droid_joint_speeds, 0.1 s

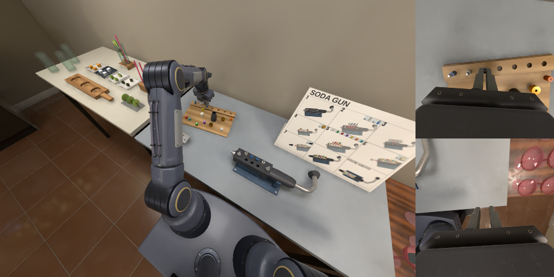R joints -11 -15 -33 108 -28 79 -17, 267 -420 182, 0 0 -100, -1 -100 0, 20. L joints 11 38 -14 72 -4 47 -21, 600 411 48, 29 0 -96, 0 -100 0, 6. Torso joints 496. Base. Head 33 54. Camera 34 39 620, 49 31 -81, 54 -84 0

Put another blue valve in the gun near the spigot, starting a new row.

[0.00, 0.00, 0.00, 0.00, 0.00, 0.00, 0.00, 0.82, -0.03, -0.03, 0.00, -0.08, -0.01, 0.12, 0.02, 1.00, 0.000, 0.000, 0.000, 0.00, 0.00, 0.00]
